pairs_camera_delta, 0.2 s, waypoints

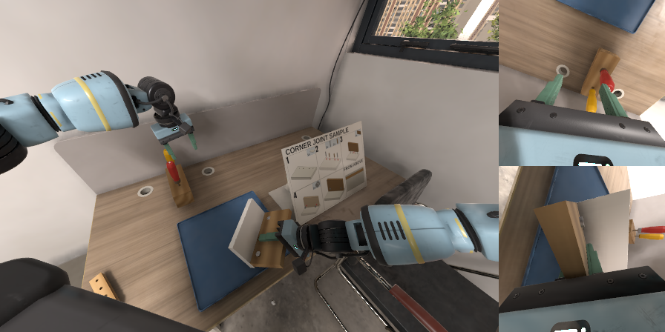R 51 234 524, -76 30 58, -57 -73 -38, 18. L -233 -55 594, 5 66 75, -80 47 -36, 69. Base. Camera 579, 0 -76 -66

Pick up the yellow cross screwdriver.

R: position x=+0 y=+0 z=-1 rotation rx=+0.2 ry=-0.2 rz=+0.1 grip=-18 | L: position x=-50 y=-20 z=+19 rotation rx=-3.8 ry=+1.5 rz=+3.6 | base forward=+0 left=+0 turn_left=+0.0
